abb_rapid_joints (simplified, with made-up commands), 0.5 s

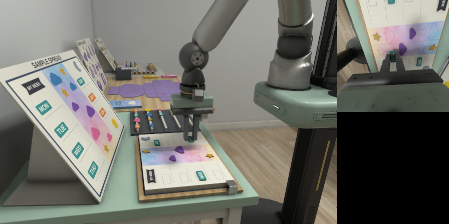R joints -48 42 -25 111 31 33 91, 462 228 61, 0 0 -100, 100 4 0, 15. Torso joints 538. Base. Camera 602 855 356, -11 -94 -33, -99 12 1
MoveAbsJ [-48.4,42.1,-25.0,111.2,30.6,33.4,90.8], v10, fine, tool0;
g_MoveTo 15.2;
Set_torso [538.3];
Set_base [0.0,0.0,0.0];

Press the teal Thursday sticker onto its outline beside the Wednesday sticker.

MoveAbsJ [-60.2,46.2,-25.6,103.4,30.7,37.5,104.4], v300, fine, tool0;
g_MoveTo 11.0;
